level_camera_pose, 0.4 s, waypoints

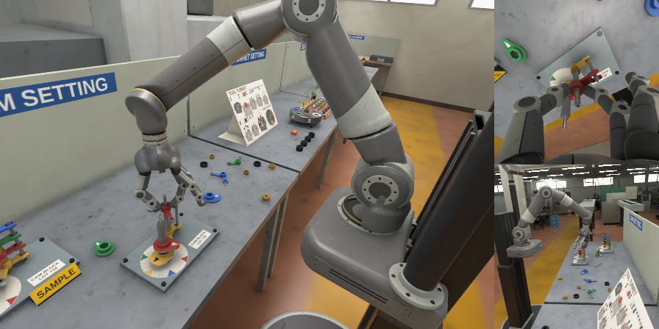R -187 482 593, 9 99 -10, 91 -4 42, 22, tips 0 -23 175, 30 95 176, 0 22 177, -30 95 176. Base. Camera 1482, 4 50 87, 100 -9 0
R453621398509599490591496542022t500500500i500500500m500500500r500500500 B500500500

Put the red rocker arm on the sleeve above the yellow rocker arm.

R453634398509599490591496542007t500515494i500500501m500476490
